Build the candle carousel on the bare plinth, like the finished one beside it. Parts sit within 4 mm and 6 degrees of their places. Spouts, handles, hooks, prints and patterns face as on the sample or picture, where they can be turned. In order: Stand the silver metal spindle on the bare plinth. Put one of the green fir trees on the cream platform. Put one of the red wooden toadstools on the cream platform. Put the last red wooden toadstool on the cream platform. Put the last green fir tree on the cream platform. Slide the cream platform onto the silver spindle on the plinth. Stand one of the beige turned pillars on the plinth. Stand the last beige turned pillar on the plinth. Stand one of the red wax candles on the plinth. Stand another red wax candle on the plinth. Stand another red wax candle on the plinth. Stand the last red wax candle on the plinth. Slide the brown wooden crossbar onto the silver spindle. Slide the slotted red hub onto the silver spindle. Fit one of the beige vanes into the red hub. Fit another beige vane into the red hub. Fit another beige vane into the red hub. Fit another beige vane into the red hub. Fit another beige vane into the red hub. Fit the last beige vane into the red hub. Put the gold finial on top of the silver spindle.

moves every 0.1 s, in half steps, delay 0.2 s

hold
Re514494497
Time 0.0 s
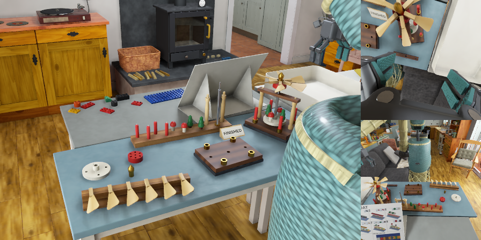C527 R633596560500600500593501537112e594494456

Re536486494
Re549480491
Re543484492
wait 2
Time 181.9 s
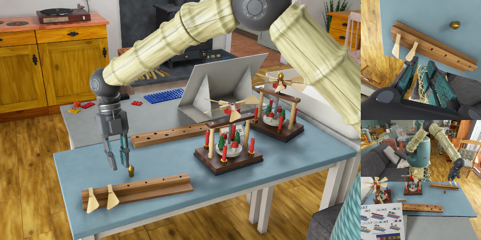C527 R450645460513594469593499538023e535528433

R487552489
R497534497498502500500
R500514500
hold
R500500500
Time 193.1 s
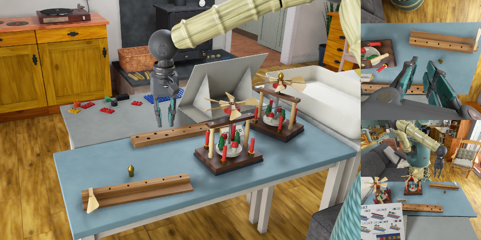C527 R481623488501600498401500485023e591520482

R418538445485492499500
R420538444484492500500e422556507
R420538444484494500500e423560503
R420538444485494497500e419560496
R419538442485494497500e418562490
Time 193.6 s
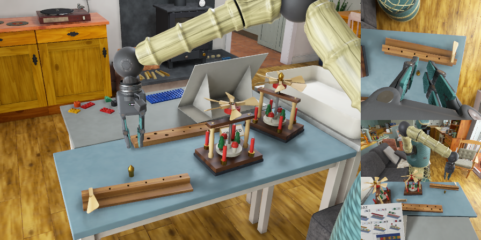C527 R458633472504599483402500479023e569534482

R418538443483494498500
R422542446485492497500
R427548449487494499500
R444560459490496500500
R466566475494498499500
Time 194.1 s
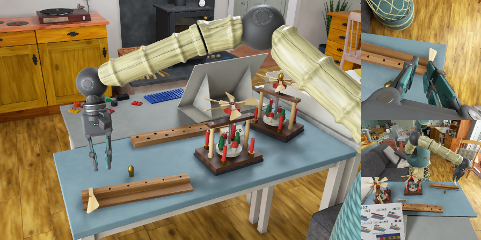C527 R437644457509595470404500472023e546552477

R486556491496498501500
R497536497
R500514502
R500504502
hold
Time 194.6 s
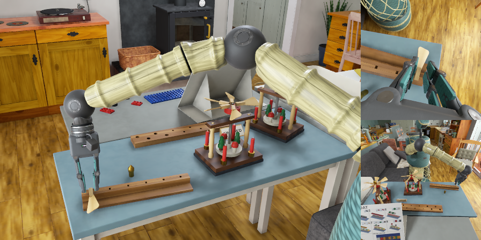C527 R432656454510594466404499471023e539561476

hold
R502508500
R502520500
R502526500
R502522498
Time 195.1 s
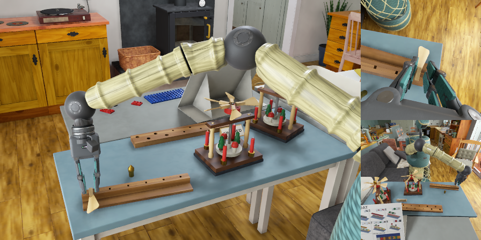C527 R432659454509594467404499471023e539562477

R500510498
R500502500
R500500500
R500500500500500500477
hold
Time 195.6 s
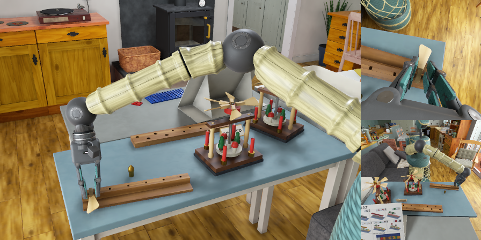C527 R432662454509594467404499471023e539563477

hold
hold
hold
hold
R500486498
R500470500
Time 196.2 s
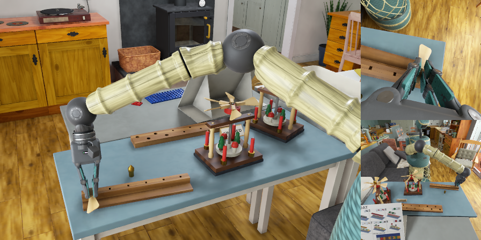C527 R432662454509594467404499471010e539564477

R502442500
R507420503
R521408510500498500500
R537408518500494498500
R556420529500490498500
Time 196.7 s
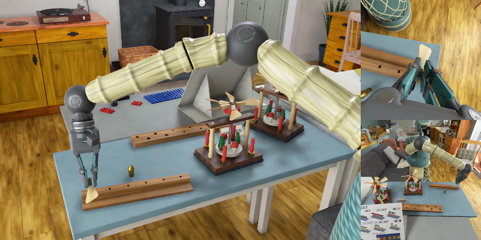C527 R433648454509594467404499470010e544554476

R574436537500486498500e567462536
R585452542498486498500e577466542
R590462547498484498500e579470542
R592466547500484498500e581474539
R592466545500484498500
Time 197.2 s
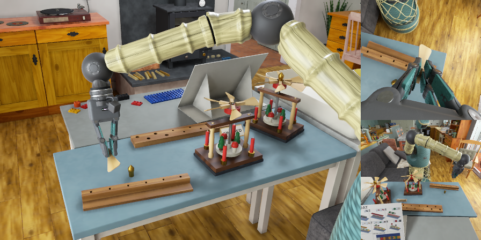C527 R452629464513594468408499460010e563543485

R592466547500484498500
R592468547500482498500
R592468547500482498500
R592466547500484498500
R592466547500484498500
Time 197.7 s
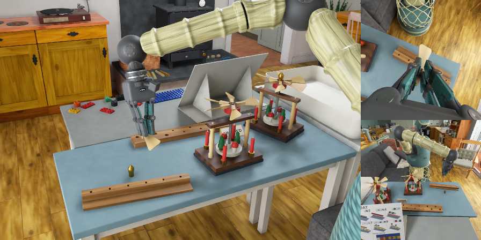C527 R477620476518594470416499446010e586537494

R592468547500484498500
R592468547499484496500
R590466547500484498500e582502521
R590466547500484498500e584506518
R592468547502484498500e583506514
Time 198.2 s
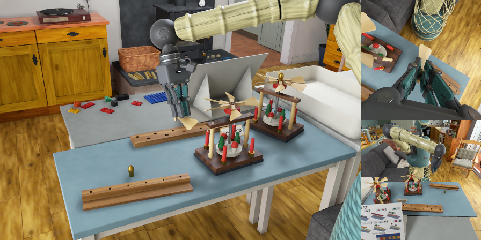C527 R505610491522594473425499433010e610535500

R592468547502484498500
R592466547500482498500
R590466547500482498500
R590470547500484498500
R592482547499484496500
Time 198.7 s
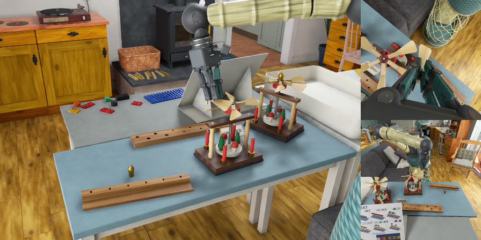C527 R528601502526594476435499424010e634537503

R590502545501484496500e574534512
R565536535502488498500e555540516
R539562520500494498500e533538517
R516558509500496498500
R504536501
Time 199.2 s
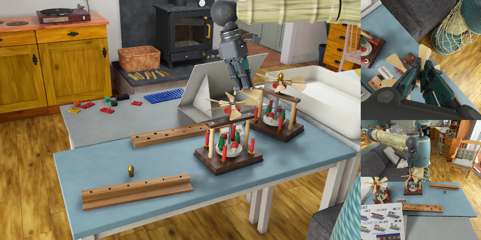C527 R550603514529593480446499416010e652546507

R500516498
hold
hold
R500500500
hold
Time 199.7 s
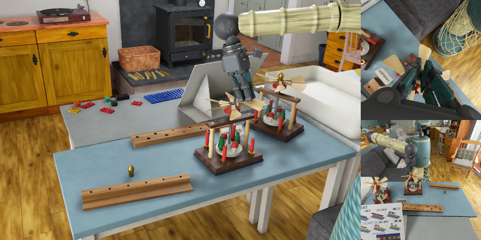C527 R551611514530593480447499415010e652548508

hold
R500504498
R500508498
R500512500
R500514500
R502518498
R501524496
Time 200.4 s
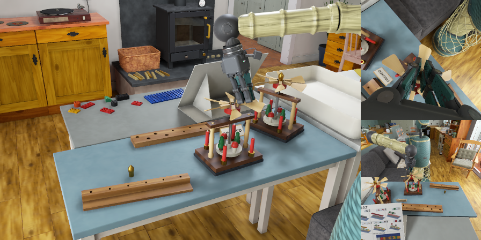C527 R551613514530593480447499415010e652549508

R502528498
R502526500
R502518498
hold
hold
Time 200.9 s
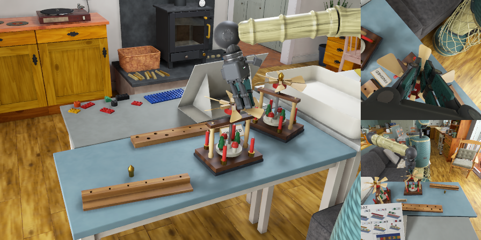C527 R551617514529594481447500415010e653550509

R500508500
R502502498497500497510
R502500498497500497507
hold
hold
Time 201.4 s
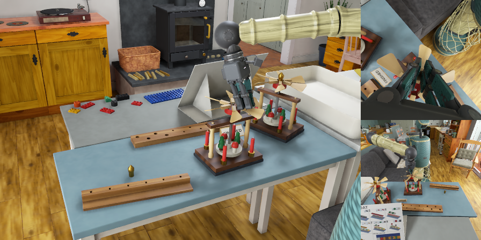C527 R551618514530594480447499416020e653550509

R500496498
R500486500
R498472498
R489450496502504502500
R474434492503508503500e485476489
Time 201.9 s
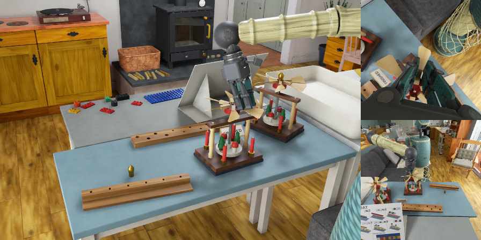C527 R552616514530593480447499415017e652549508

R443448484503518505500
R415476478506526507518
R401502477508530507500
R398518476508532508500
R398522476508532508500
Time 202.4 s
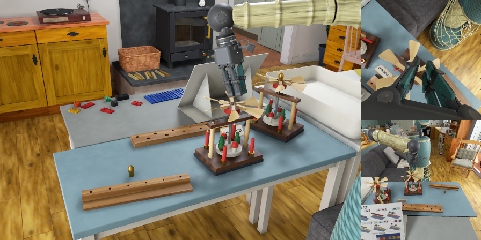C527 R534605510522595479432500427036e640540505

R400524475510532508500
R398524474510532508500e428484487
R398524476510532508500e425488486
R399524478510534508500e422484481
R398524476512534508500e419484477
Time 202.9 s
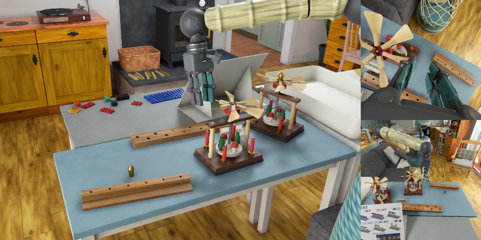C527 R509610503511598482415500448035e619535501

R400522473512532506500
R400522475512532506500
R399522478512532506500
R401526477511532504500
R405534476513530503500
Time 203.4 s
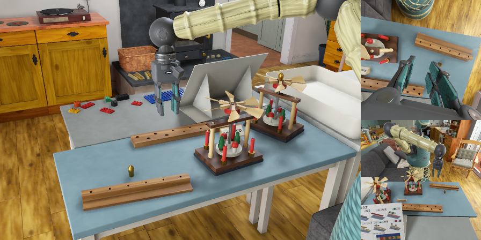C527 R479617496502600491402500479035e594531493

R411548479513528503500
R429568483509522502500
R450588489506516501500e436532490
R474600495504510501500
R491604498
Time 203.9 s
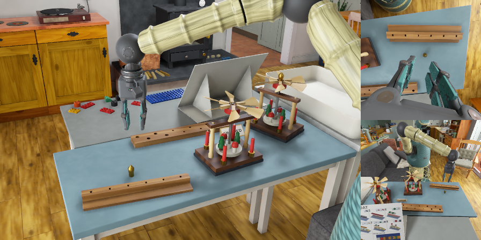C527 R458632491501600499400501502035e571534484

R500598500
R500586502500500502500
R500560500
R502536498
hold
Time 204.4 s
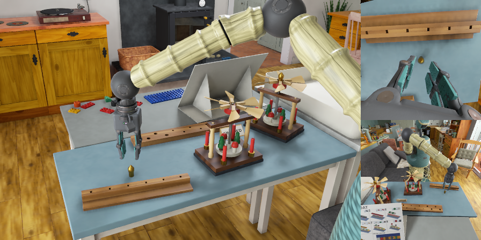C527 R456655491500600500400500504035e563543486

R502504500
R500500500
hold
R500500500
R500508500
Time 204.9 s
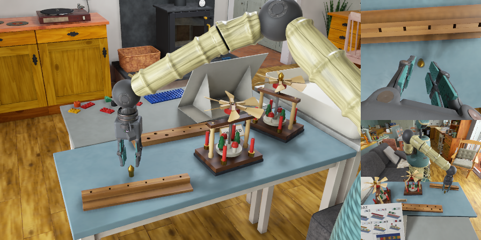C527 R456658491499600500400499504035e563544486

R500516500
R500528498e495518507
R502536498
R502532500
R500520500
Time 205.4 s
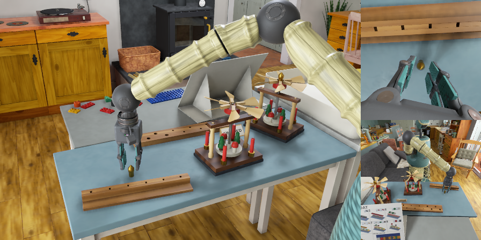C527 R457665491500600500400500504035e562547487

hold
hold
R500500500500500500465
hold
hold
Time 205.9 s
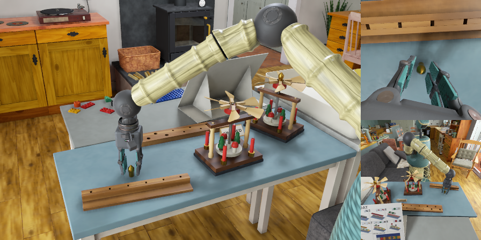C527 R457667491500600500400500504035e561549488

hold
hold
hold
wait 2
R500488498
R500470498
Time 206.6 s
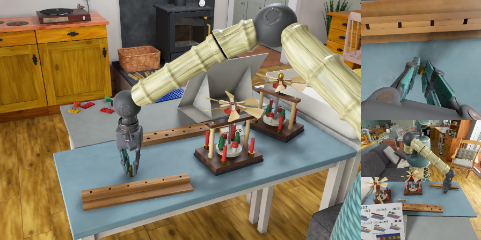C527 R457667491500600500400500504016e561549488

R500444500
R500422500
R502406500
R506398501500502500500e533458493
R522398505500504500500e544458496
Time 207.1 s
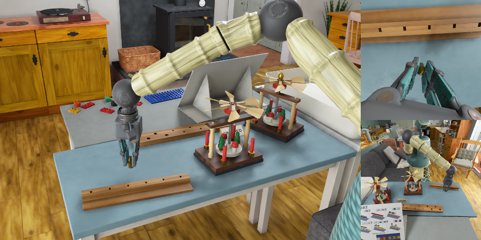C527 R457653491499600500400499504016e566541485

R538406514500506498500
R560422521500510498500
R576438526500514500500
R587452530500516500500
R593460531500516498500
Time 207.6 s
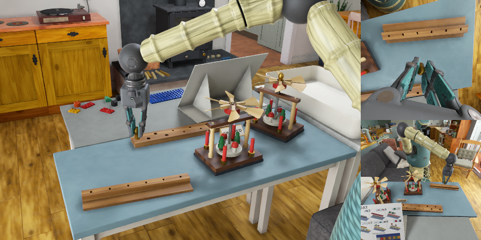C527 R467628495499600500401499510016e583528485

R593464531500516498500e591474513
R595466530500516498500e593478512
R595466532500518498500e592480506
R593464532500518498500
R593464531500516498500
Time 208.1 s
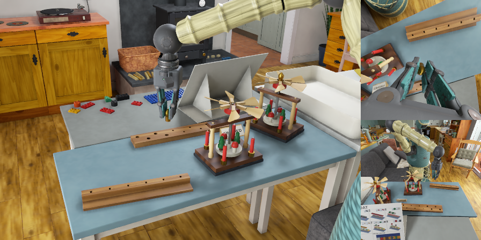C527 R493618503499600500403499526016e609521488

R595464532500516498500
R595464532500516498500
R593464532500518498500
R593466532502518498500e591500494
R593466531502516498500
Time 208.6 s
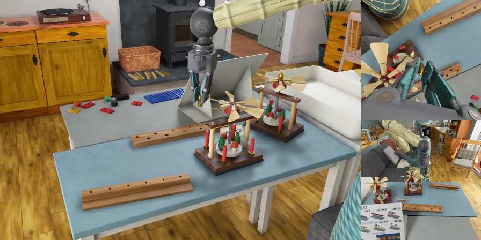C527 R521607513499600500409499543016e635517487

R584474528500514498500
R571486525500512498500
R542504515500508498500
R516516507
R500516502
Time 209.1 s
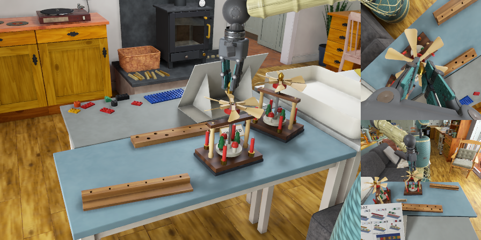C527 R541601520499600500415499553016e654519485

R498508498502500500500
hold
hold
hold
hold
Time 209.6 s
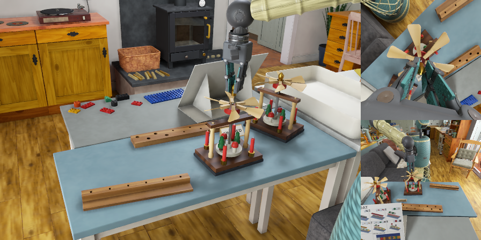C527 R542604520500600500415499553016e654519485

R500512498
R499524496
R498530498
R498528500
R500520500
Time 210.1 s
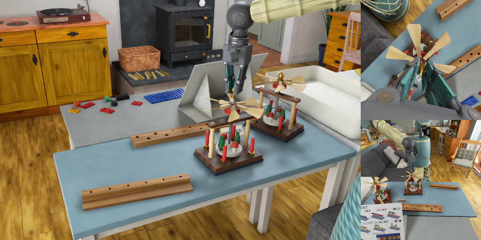C527 R542608520500600500415500553016e653520486

R502516498e502510510
R500518498
R500526498
R500532500
R500534500
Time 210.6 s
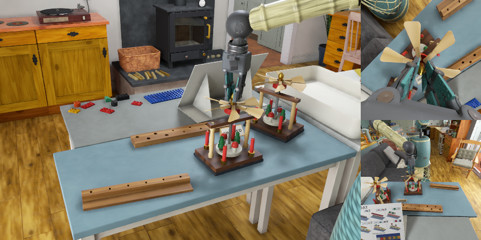C527 R542613520499600501415499553016e653522488

R500528500
hold
hold
hold
R502516502
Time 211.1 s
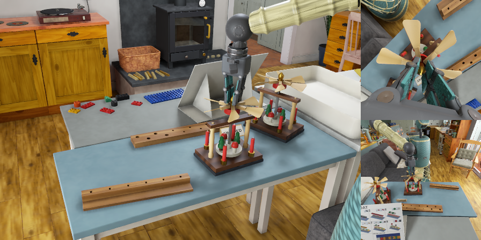C527 R541615519499600501415499553016e652522488

R500504500498500498515
R500502498
hold
hold
R500494500
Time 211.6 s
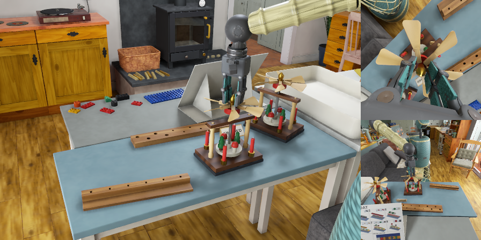C527 R542615519500600500415500553031e652522488

R500488500
R500476500
R499452496
R502434489e515488482
R511428469e529484475
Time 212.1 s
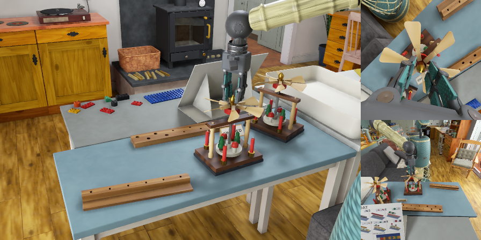C527 R542609519500600500415500553031e653520487

R521434446500500500529
R523442436e541488474
R519454440e546522506
R516470460e538536522
R511484477e523528520
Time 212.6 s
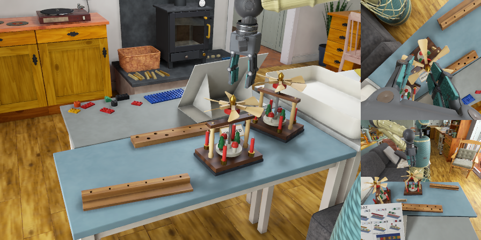C527 R546592506499600501415499553061e663519482

Re508514510
R499498494
hold
hold
hold
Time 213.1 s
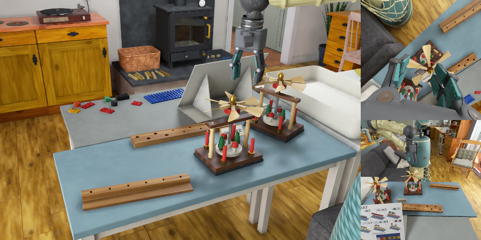C527 R548590503500600500415500553060e666522484

hold
hold
R500500498
hold
hold
